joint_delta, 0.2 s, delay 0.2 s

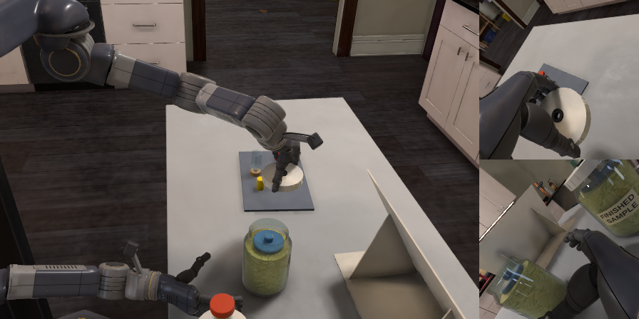R joints 36 4 -78 69 62 33 36, 521 40 89, 64 77 -3, 77 -64 0, 96, tips 15 -24 116, 21 118 117, 4 118 118, -13 119 114, -28 115 94. L joints 27 68 -67 69 24 -116 105, 580 288 209, 0 1 -100, -12 -99 -1, 90, tips 14 8 124, 21 -96 126, 4 -98 125, -13 -93 122, -27 -93 108. Torso joints 645. Base. Camera 766 -584 856, -27 78 -57, 94 34 2

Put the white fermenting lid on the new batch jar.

R502501497500501500500500t500500500i500500500m500500500r500500500l500500500 L365638326338790500755485t499454500i499527500m501519499r500506501l500500501 B500500500
